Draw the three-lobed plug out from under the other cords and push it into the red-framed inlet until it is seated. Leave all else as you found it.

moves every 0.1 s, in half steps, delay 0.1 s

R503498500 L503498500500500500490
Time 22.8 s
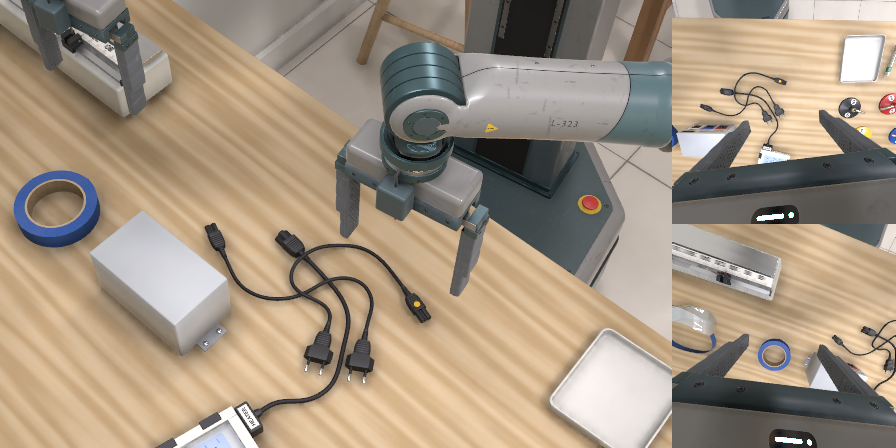C556 R427749475500600500584500446128e419693559 L522739403500600500584500446128e606683417

L494502509497512502500
L480506524494530505488
L465514537489548508500
L455518547488558511490
L450524551488564514500
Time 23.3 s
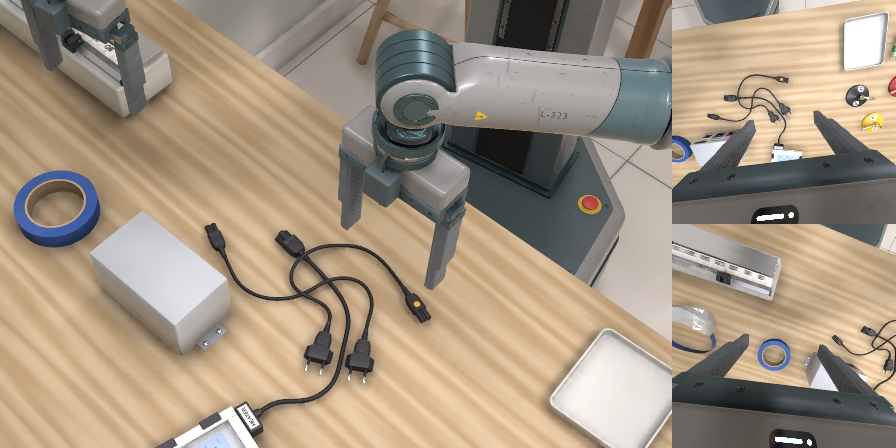C556 R427749475500600500584500446128e419693559 L517742409495600495569500427099e605684416

L450528554489566515490
L450532554490568517500e495530496
L451536555492568520491e496536495
L451540555495568521500e496542495
L453542554497566520490
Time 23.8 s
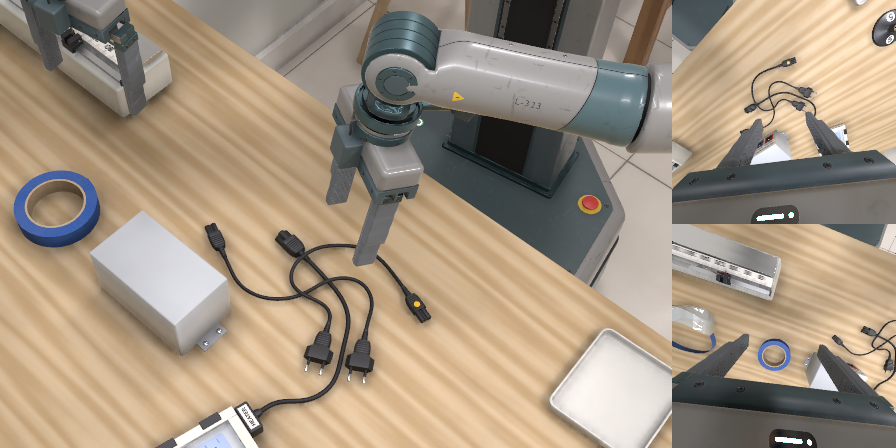C556 R427749475500600500584500446128e419693559 L506749421480598495523500403080e604691416

L454546553500566520500
L458550550500566520490
L462554550502568520500
L465558547504568519490
L470560544507566520500
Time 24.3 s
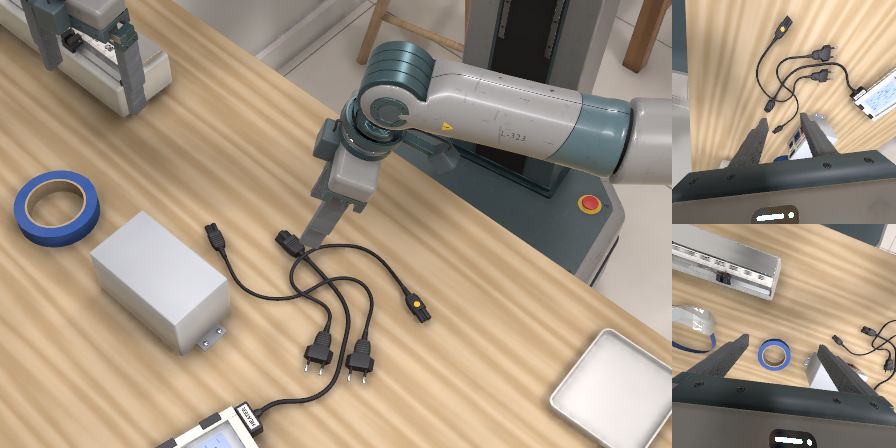C556 R427749475500600500584500446128e419693559 L496761432467594510472500404050e603704415

L474564539507566520490e489572505
L480564534508564519500e486568508
L487564529509560516500
L492558523509550513500
L496550515507534510500
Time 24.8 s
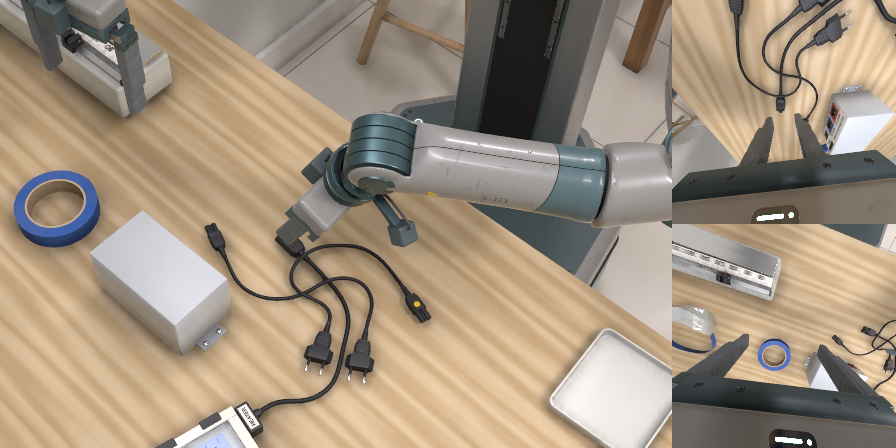C556 R427749475500600500584500446128e419693559 L491775439466588533431500427040e600719417

L499540508504518505500
L501534504501508502500
L502524503
hold
hold
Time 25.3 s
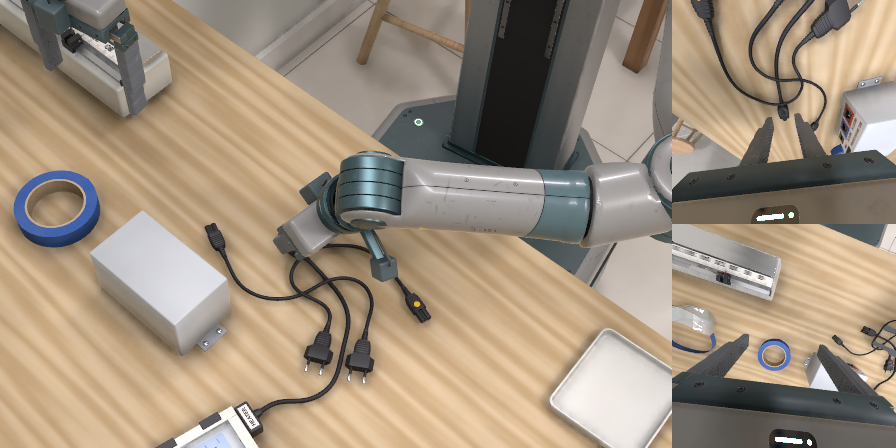C556 R427749475500600500584500446128e419693559 L491783440467587538425500433040e599725418

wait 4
L503496500
L504496502
hold
hold
hold
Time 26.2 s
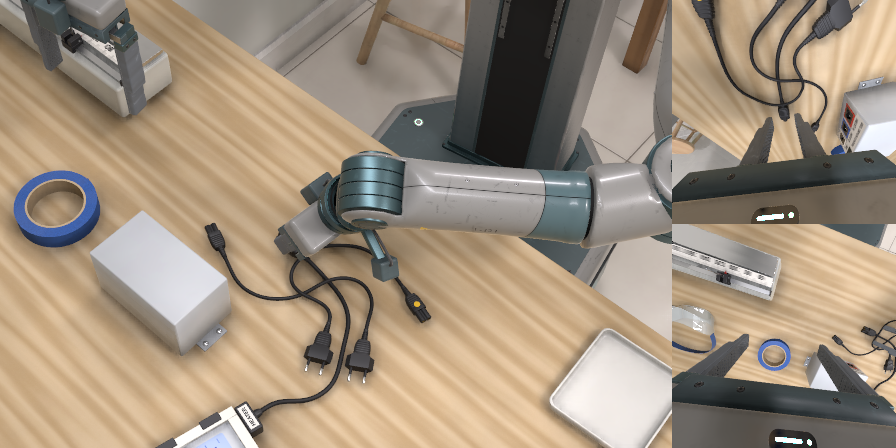C556 R427749475500600500584500446128e419693559 L491782440467587537425500433040e599725418

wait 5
L501512502
L498526501
L498534501
L500530500
L501524502
L503518500
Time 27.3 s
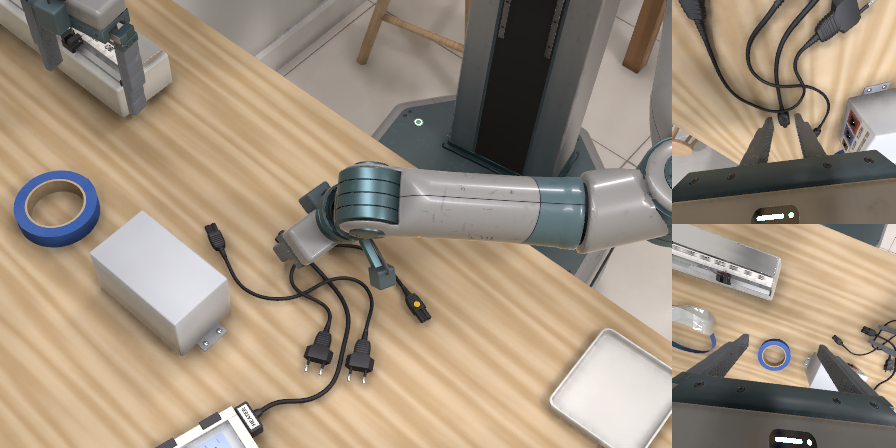C556 R427749475500600500584500446128e419693559 L491788440467587537425500433040e599728419

L503510500
L503504500
hold
hold
hold
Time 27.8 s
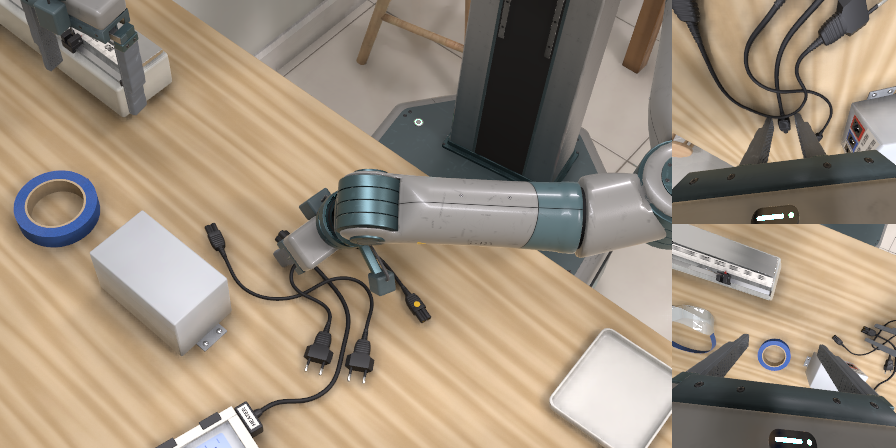C556 R427749475500600500584500446128e419693559 L491790440467587537425500433040e599729419

L503498500498500501460
hold
hold
hold
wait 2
L494492512513500511500
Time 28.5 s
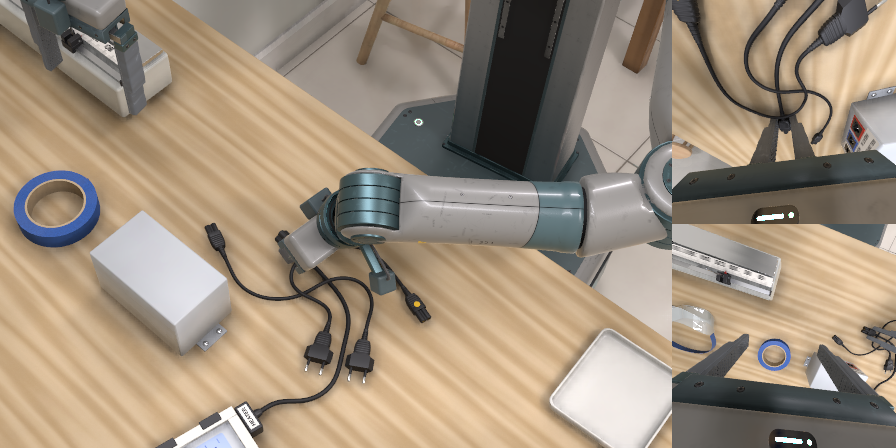C556 R427749475500600500584500446128e419693559 L491790440467587537425499433022e599729419

L485488521522500521500e515536507
L480484527535500531500e527560513
L477484526540496538500e535572517
L479488522531476532500e549566514
L480492517517454520500
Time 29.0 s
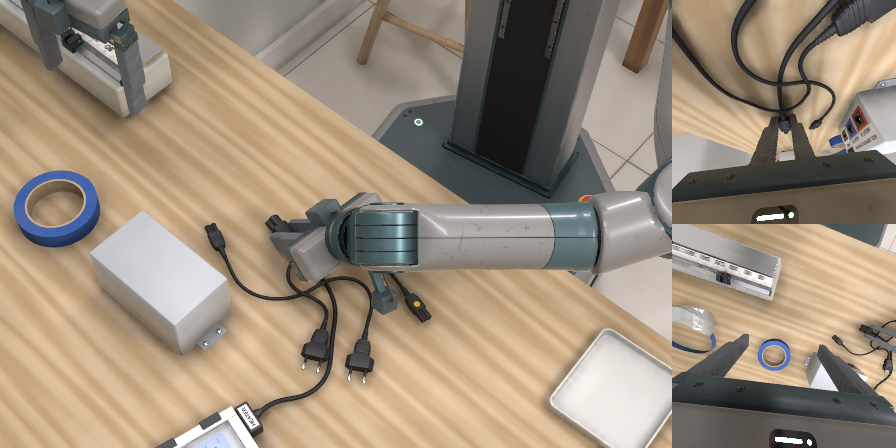C556 R427749475500600500584500446128e419693559 L487788445449568553428500430022e606740421

L482492516506440508500
R502496503 L485494513502438503500
L487492509501438502500e532504499
L486492505501440502500e519518506
L487492502501440502500
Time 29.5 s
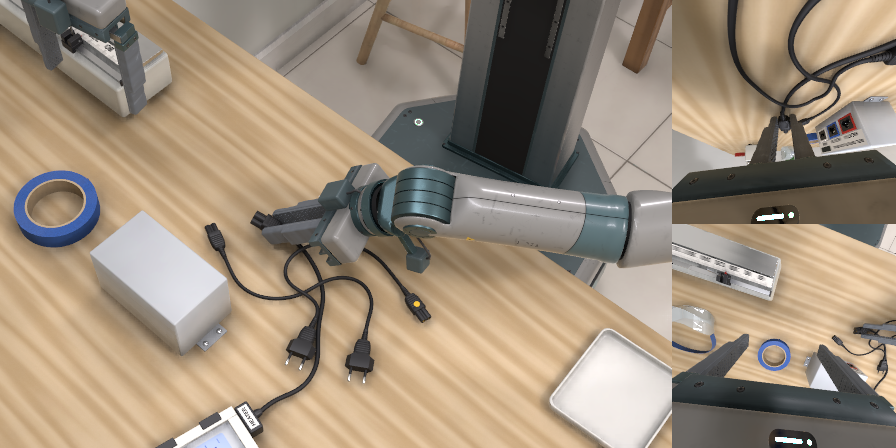C556 R427749475500600500584500446128e419693559 L483787447429566525467500406022e616742421

L486492501501438502500
L486492498501436502500
L487492492501432502500
L486492488500432497500
L488494487503432493500
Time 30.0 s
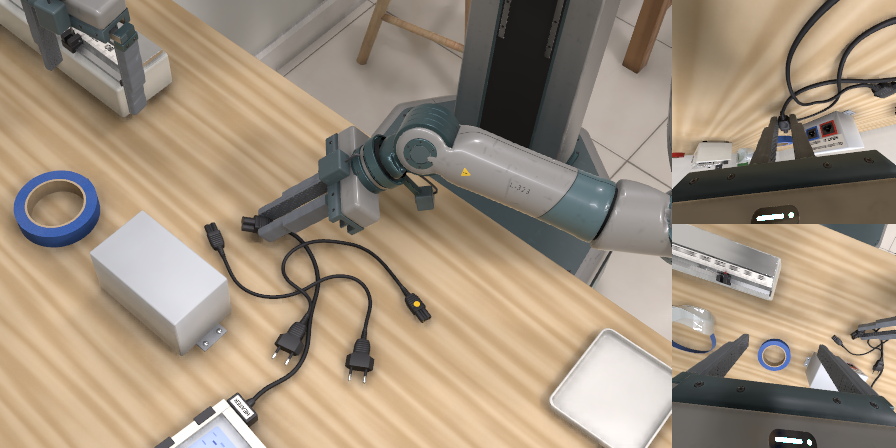C556 R427749475500600500584500446128e419693559 L480786446425565490513501401022e610755427

L488494484503434488500
L492496481507436483500
L493494480511438477500
L495494479516440474500
L495492476517444473500e393472526
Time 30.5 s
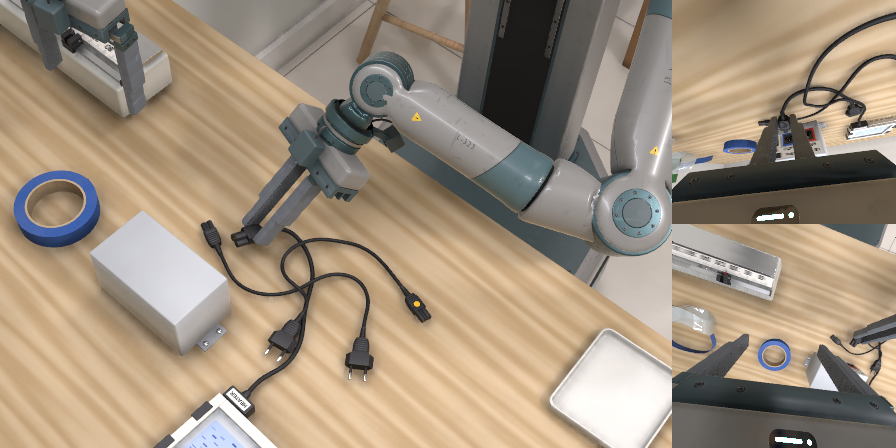C556 R427749475500600500584500446128e419693559 L477785442445575463557502418022e589758435

L498492474522452472500
L502494472519466479500
L504494472515482484500
L506496481
hold
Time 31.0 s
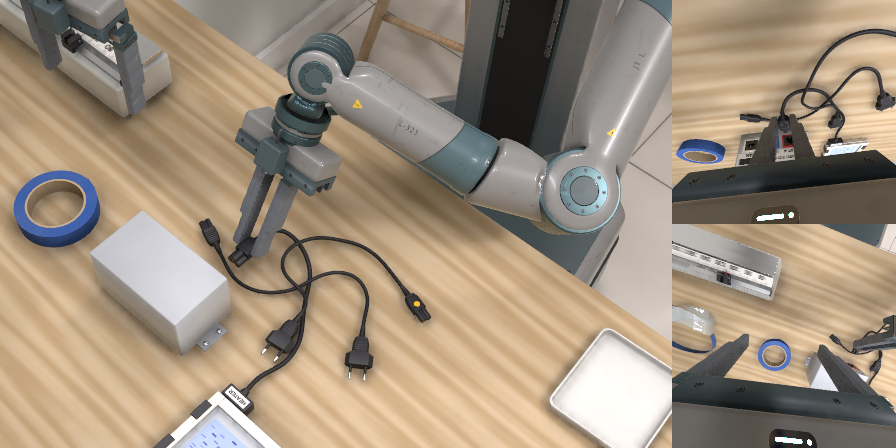C556 R427749475500600500584500446128e419693559 L476784436466587463575501434022e576753437

hold
hold
L503498500
hold
hold
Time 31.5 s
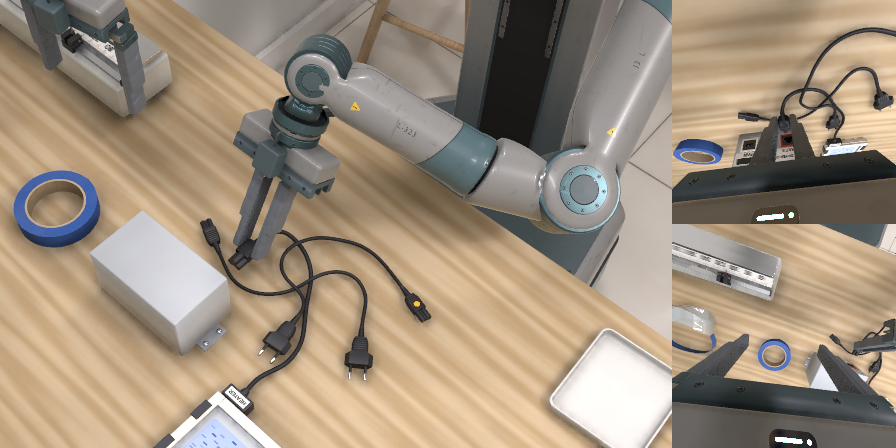C556 R427749475500600500584500446128e419693559 L476784436466587463575501434022e576752437

hold
hold
hold
hold
hold
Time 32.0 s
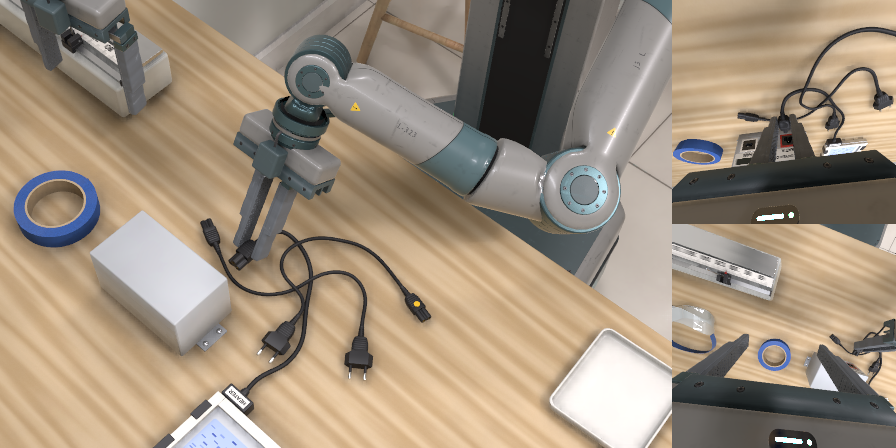C556 R427749475500600500584500446128e419693559 L476784435466587463575501434022e576752437

L498496494498498504500
L491496484495498506500
L485496476
L481498474497498502500
L482496476
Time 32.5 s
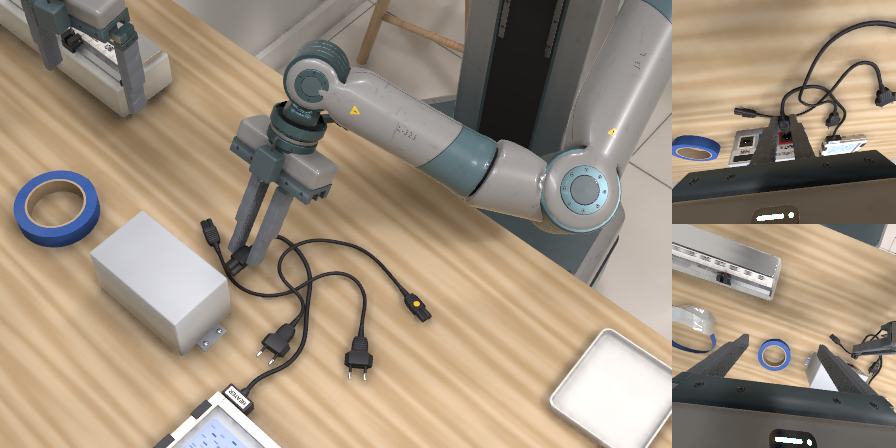C556 R427749475500600500584500446128e419693559 L474784432465585461575501434022e576752437

L485498479
L490496483
L491496487
L492496489
L493498490498500501500
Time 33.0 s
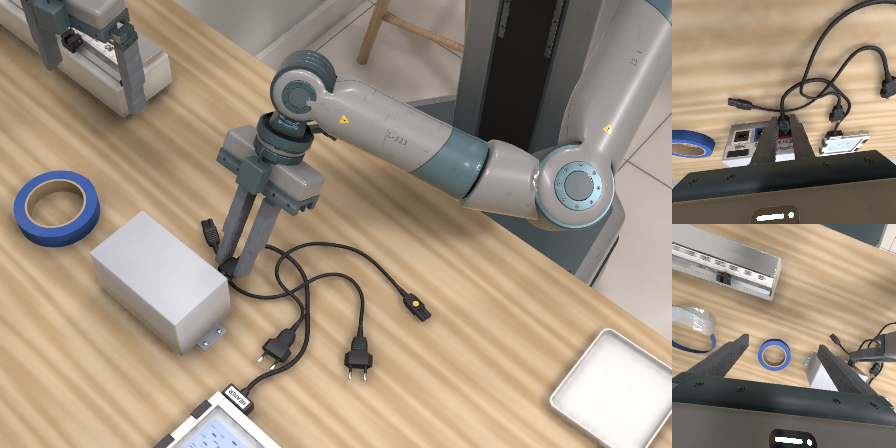C556 R427749475500600500584500446128e419693559 L470784428465585460576501435022e574751438

L494498492
L496496491
L497496492498500501500
hold
hold
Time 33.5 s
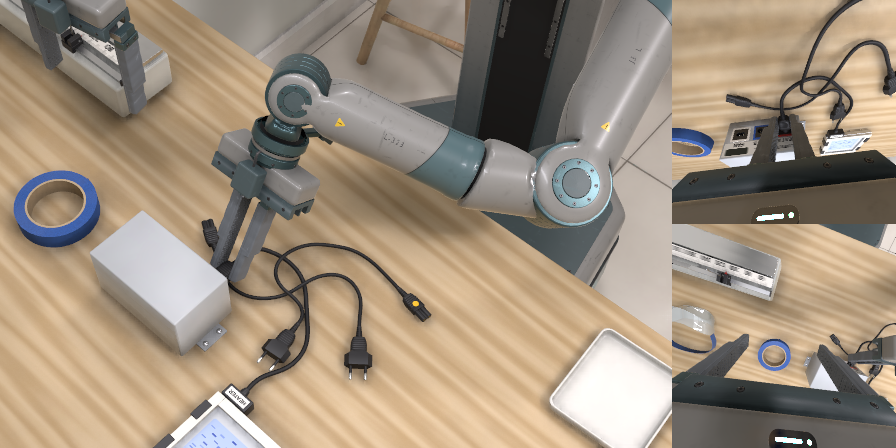C556 R427749475500600500584500446128e419693559 L469784427465585460576501434022e573750438

hold
L496496491
L492496486497500502500
L487496482
L486496481495500504500
L485494479
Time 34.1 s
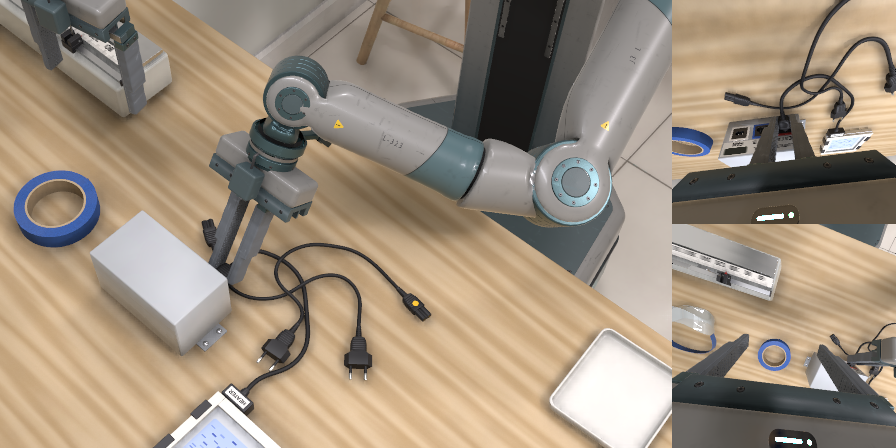C556 R427748475500600500584500446128e419693559 L468784426465585460575501434022e572750438

L484494475495500506500
L484494475
hold
L491494484494498505500
hold
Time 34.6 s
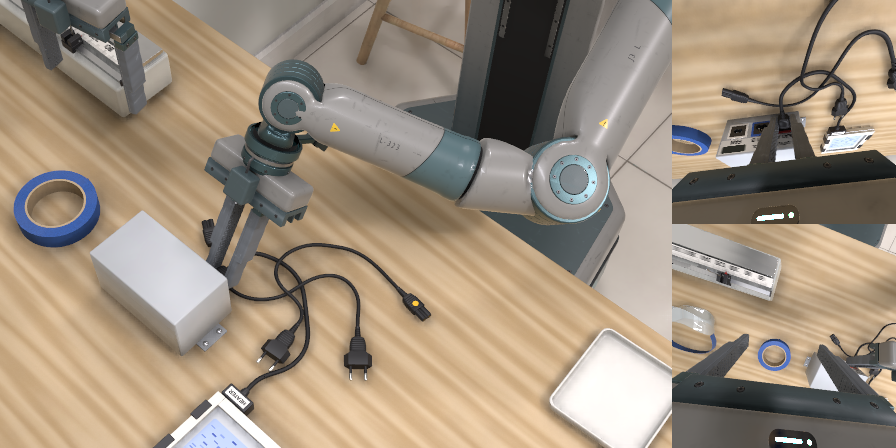C556 R427749475500600500584500446128e419693559 L467784425464585460575501434022e572749438

hold
hold
L496496491498500504500
L500496497501500502500
L504498499
L507498503500500500500
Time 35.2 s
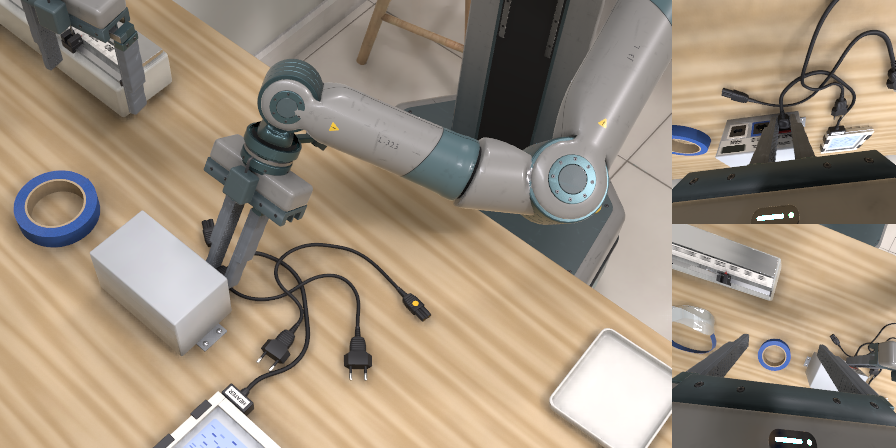C556 R427749475500600500584500446128e419693559 L467784425465585461576501435022e572749438

L507498503500500500500
hold
R504496502 L505498504
hold
hold
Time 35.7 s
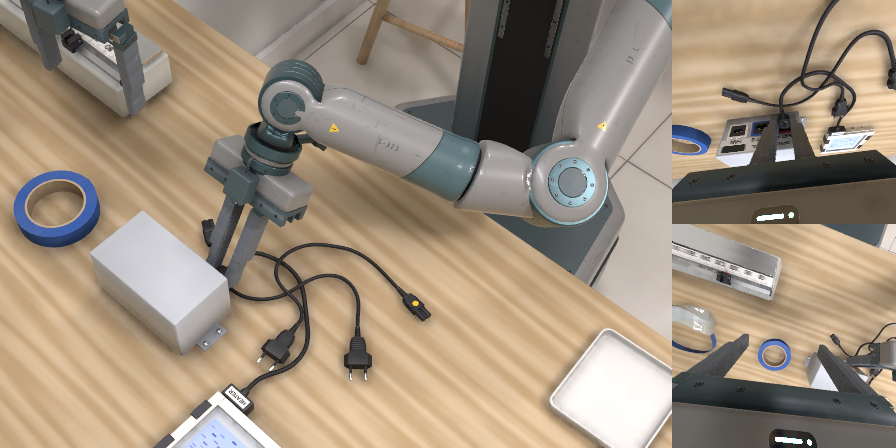C556 R427749475500600500584500446128e419693559 L467784425465585460575501434022e572750438

L504498502500500500514
hold
hold
L503496500e498492497
R503498500 L507484507
L516468515
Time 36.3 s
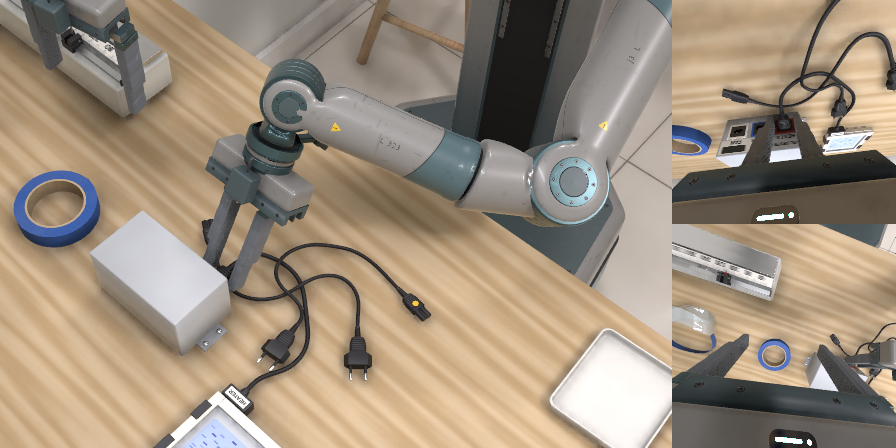C556 R427749475500600500584500446128e419693559 L467784425465585460575501434036e572749437

L528448532
L539436543500500500528
L545430552
L547432555e502480489
L544442550e503470483
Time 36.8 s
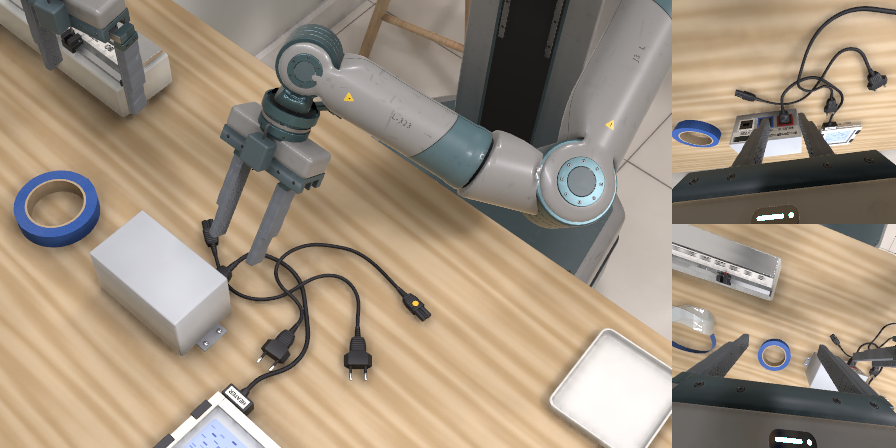C556 R427749475500600500584500446128e419693559 L474772433464584460575501434064e574746435

L538454542e505460479
L526474526e504468485
L514486512
hold
hold
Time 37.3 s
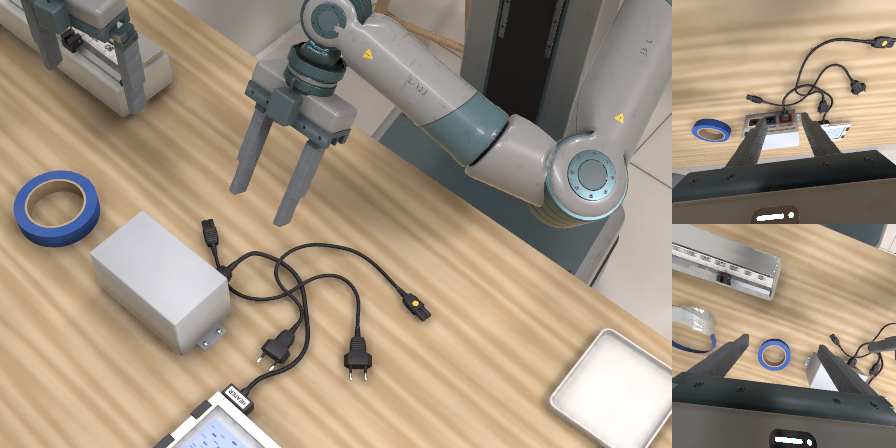C556 R427749475500600500584500446128e419693559 L480765439465585460575501434064e575741432

hold
hold
hold
hold
hold
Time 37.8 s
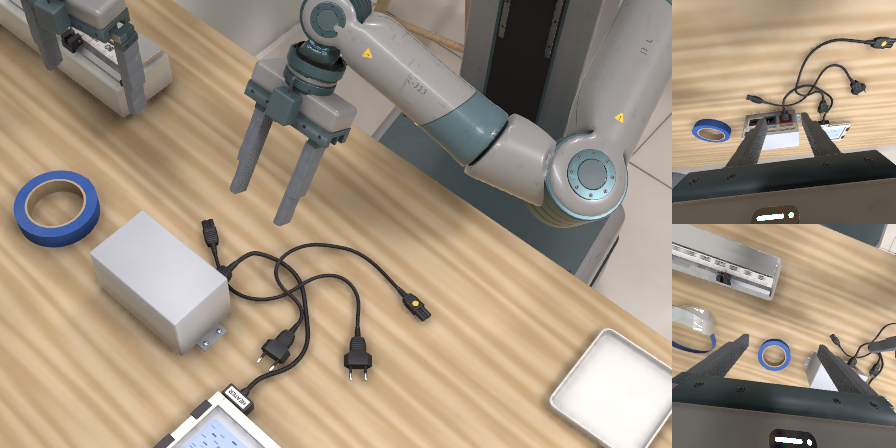C556 R427749475500600500584500446128e419693559 L480765439465585460575501434064e574740432

hold
hold
hold
hold
hold
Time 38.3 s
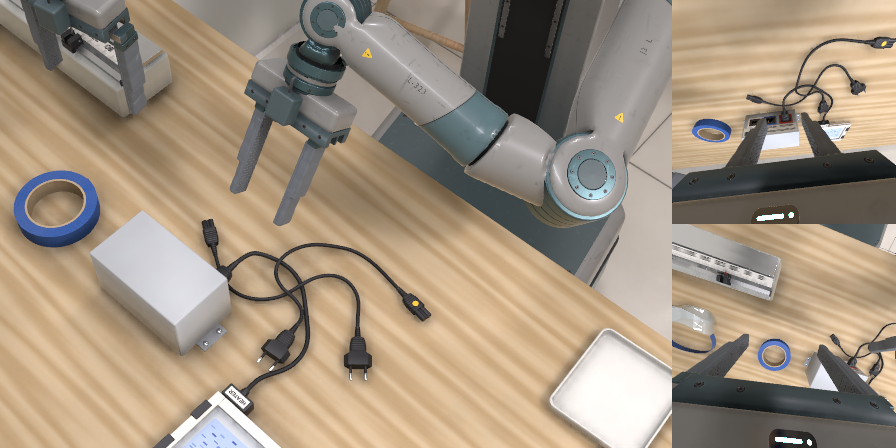C556 R427749475500600500584500446128e419693559 L480765439465585460575501434064e574740432

done
